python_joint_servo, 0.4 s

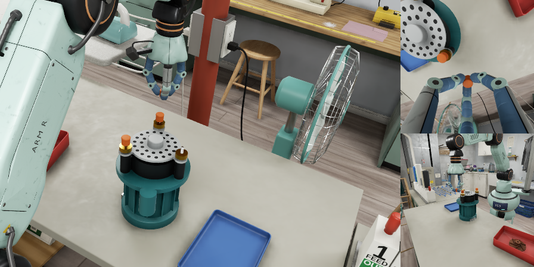R joints 18 28 71 3 72 -28, 540 -171 255, 1 0 -100, 99 17 1, 12, tips 0 -13 146, 13 7 146, -12 7 146. Torso joints 248. Base. Camera -286 -227 733, 82 -4 -58, 4 -99 13
arm.servo_j([0.312, 0.482, 1.234, 0.052, 1.261, -0.494])
arm.gripper.move(0.012)
arm.move_thumb(0.000, -0.013, 0.146)
arm.move_index(0.013, 0.007, 0.146)
arm.move_middle(-0.012, 0.007, 0.146)
torso.move(0.248)
base.move(0.000, 0.000, 0.000)

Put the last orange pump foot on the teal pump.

arm.servo_j([0.447, 0.267, 1.583, 0.076, 1.141, -0.643])
arm.gripper.move(0.000)
arm.move_thumb(0.000, -0.003, 0.142)
arm.move_index(0.000, 0.000, 0.139)
arm.move_middle(0.001, 0.001, 0.139)
